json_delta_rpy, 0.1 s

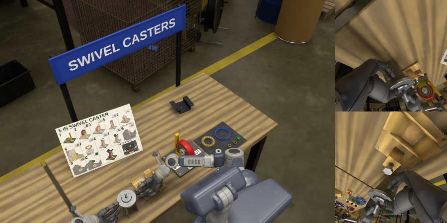R 492 31 107, 6 100 0, 0 0 -100, 30, tips 15 25 124, 24 69 126, 7 69 125, -10 40 66, -22 39 60. L 491 152 107, 8 -100 0, 0 0 100, 30, tips 15 -24 124, 24 -69 125, 6 -69 126, -10 -40 66, -22 -39 59. Base. Camera -204 384 1472, 55 -43 -72, -63 -78 -1

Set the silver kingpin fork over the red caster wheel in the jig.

{"right": {"position": {"x": 0.8, "y": 4.2, "z": 0.1}, "grip": 0.30}, "left": {"position": {"x": 0.2, "y": -3.9, "z": 0.2}}}
